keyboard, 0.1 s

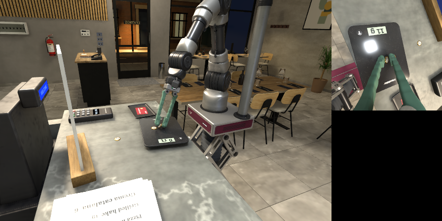R -8 357 673, -27 90 -34, -92 -34 -18, 13. Camera 400, 1 41 91, 100 -3 0

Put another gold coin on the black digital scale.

-
